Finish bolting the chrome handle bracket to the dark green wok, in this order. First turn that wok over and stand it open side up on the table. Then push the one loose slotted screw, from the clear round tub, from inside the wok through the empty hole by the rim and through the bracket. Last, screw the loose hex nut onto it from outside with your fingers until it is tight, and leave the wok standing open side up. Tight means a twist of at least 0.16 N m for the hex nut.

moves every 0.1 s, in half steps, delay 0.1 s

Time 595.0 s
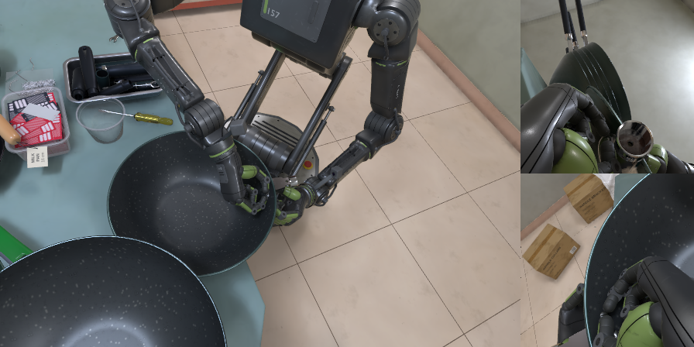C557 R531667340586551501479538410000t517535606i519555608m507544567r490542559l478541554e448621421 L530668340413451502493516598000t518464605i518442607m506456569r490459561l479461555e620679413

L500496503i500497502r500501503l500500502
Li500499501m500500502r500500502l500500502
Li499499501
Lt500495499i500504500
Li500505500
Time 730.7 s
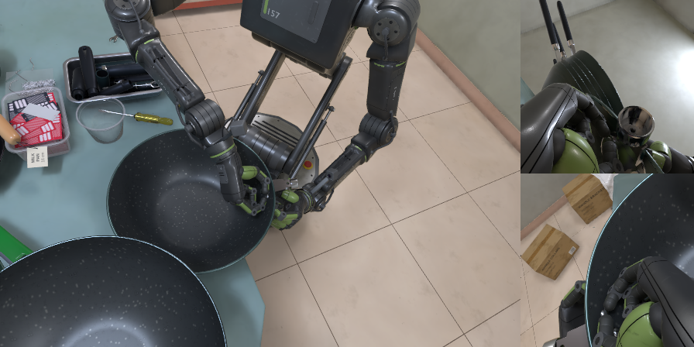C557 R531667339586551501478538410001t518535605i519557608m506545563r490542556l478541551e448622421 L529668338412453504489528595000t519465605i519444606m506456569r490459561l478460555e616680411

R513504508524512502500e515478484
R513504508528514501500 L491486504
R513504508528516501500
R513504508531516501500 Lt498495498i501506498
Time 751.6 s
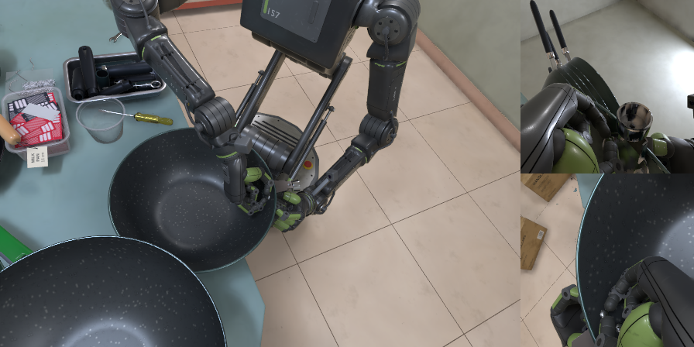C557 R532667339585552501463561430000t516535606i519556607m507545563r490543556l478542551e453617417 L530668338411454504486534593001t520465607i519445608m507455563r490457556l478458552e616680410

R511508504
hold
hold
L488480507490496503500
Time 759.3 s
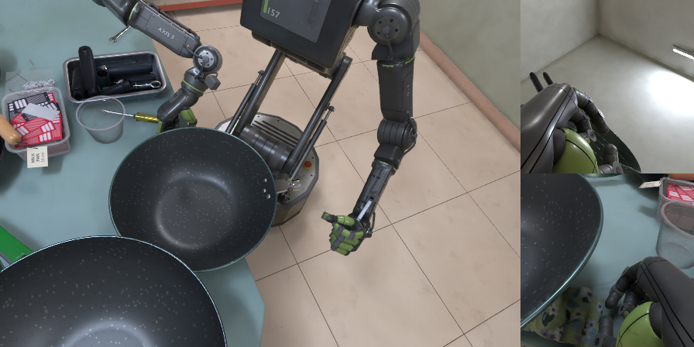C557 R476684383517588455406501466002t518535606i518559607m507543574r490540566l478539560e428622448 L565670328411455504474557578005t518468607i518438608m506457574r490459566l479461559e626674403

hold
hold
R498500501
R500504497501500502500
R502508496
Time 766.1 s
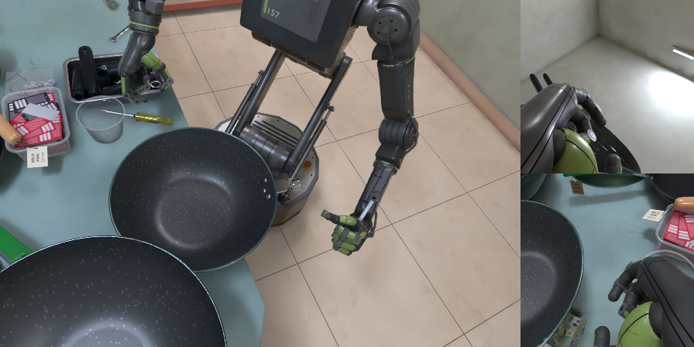C557 R464648388550580468420528447025t516520609i516576612m507544574r490540566l478539560e419601482 L566669327411455504474557578027t516481611i516422615m506456574r490459566l479461559e626673403

R490480503t500472511 L520488500t502528509
R490478503t500480504i501511500 L522486499t501519502i501491499
R488478504t499490500 L522488499t499508499
R488480504t499496499 L519488498
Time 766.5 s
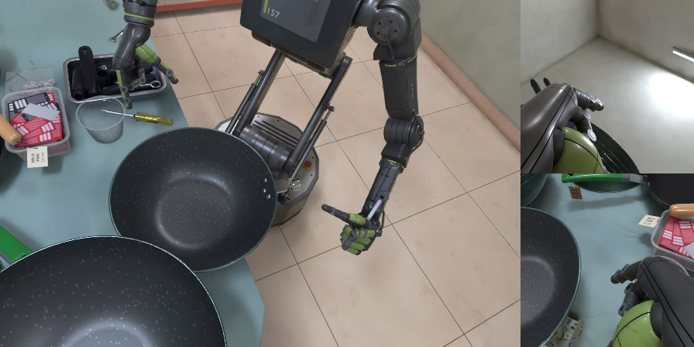C557 R461644389550580468420528447069t516490624i515606624m507544574r490540566l478539560e419600484 L571667327411455504474557578070t517511623i515396624m506456574r490459566l479461559e630672403

R491484502 L514490499t499501500
R494488502 L512492499
R496492501 L507496500
hold
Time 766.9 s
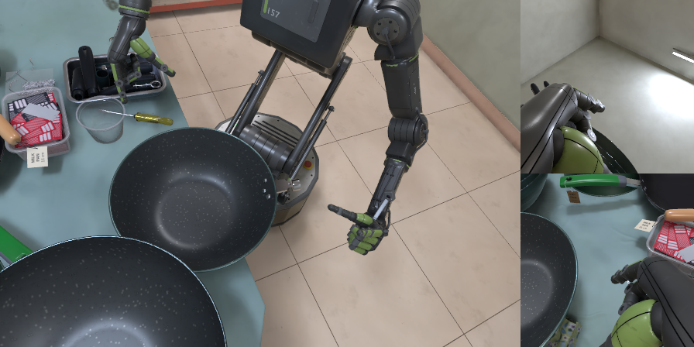C557 R460641389550581468420529447072t515488623i515606624m507544574r490540566l478539560e419600486 L574665327411455504474557578070t515512623i515398625m506456574r490459566l479461559e632671404

hold
L500498500
hold
hold
L502498499
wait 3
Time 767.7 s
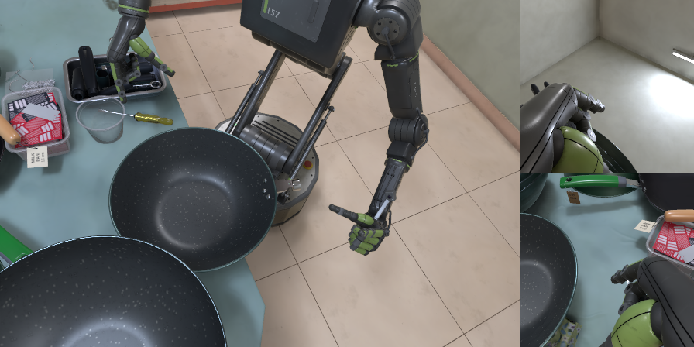C557 R459641389550581468420529447072t515488623i515606624m507544574r490540566l478539560e419599486 L574665326411455504474557578070t515512623i515398625m506456574r490459566l479461559e632670403

hold
hold
hold
hold
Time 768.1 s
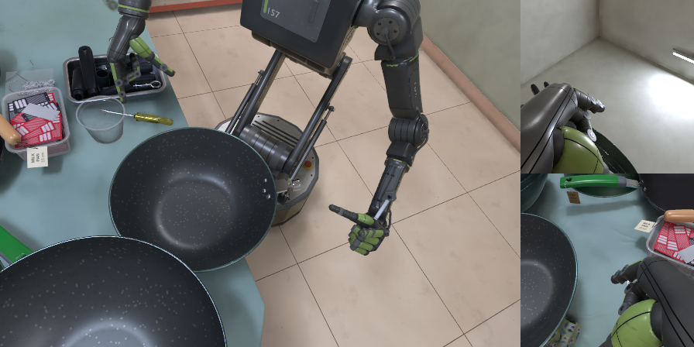C557 R459641389550581468420529447072t515488623i515606624m507544574r490540566l478539560e419599486 L574665326411455504474557578070t515512623i515398625m506456574r490459566l479461559e632670403

hold
hold
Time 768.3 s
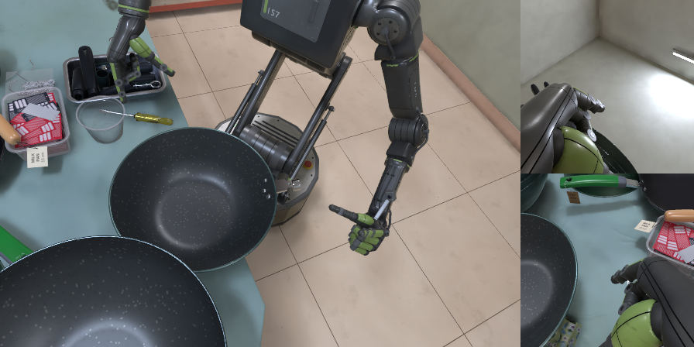C557 R459641389550581468420529447072t515488623i515606624m507544574r490540566l478539560e419599486 L574665326411455504474557578070t515512623i515398625m506456574r490459566l479461559e632670403

hold
hold
hold
hold
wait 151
done
